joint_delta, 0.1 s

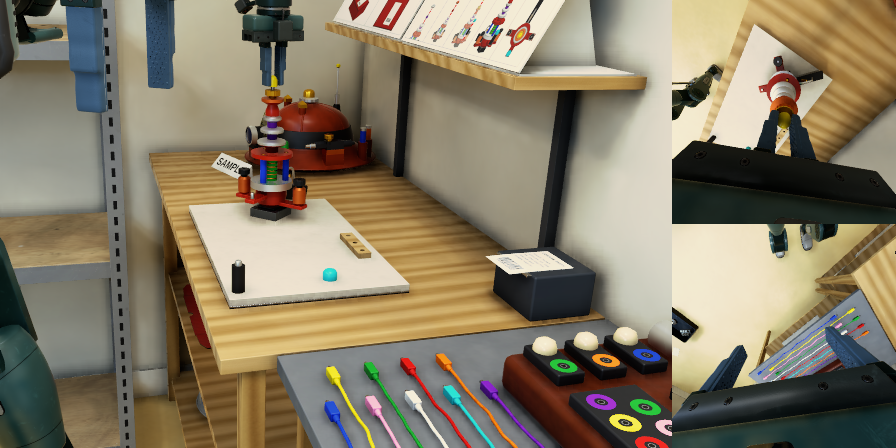R joints 116 46 -93 114 -67 97 -111, 380 -170 1176, 0 0 -100, 0 100 0, 110. L joints 55 104 -64 69 101 -84 -76, 248 714 1054, 1 1 -100, 68 73 1, 17. Torso joints 469. Base. Camera 659 -739 1273, -18 93 -32, 98 20 4

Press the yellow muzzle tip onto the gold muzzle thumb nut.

R502495501496502502501500 L533490469495488497221492 T498 B500500500
